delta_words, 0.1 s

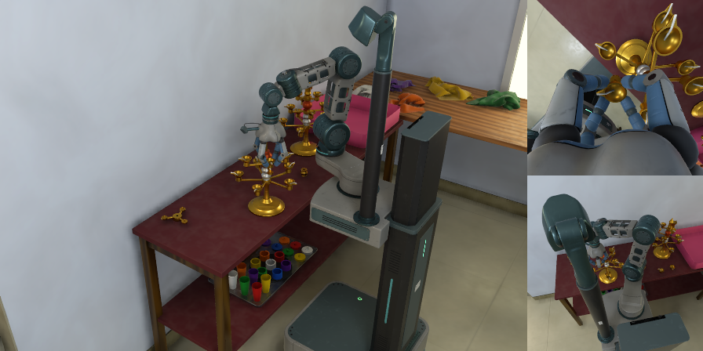R 22 1011 1819, 0 100 0, 56 0 83, 36, tips 0 -27 157, 27 0 157, 0 27 157, -27 0 157. Base. Camera 1273, 0 51 86, 100 0 0

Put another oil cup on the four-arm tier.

R down 12 near 1 cw 1 tipright 1 close 15t500506498i488500495m500488495r512500495 B500500500
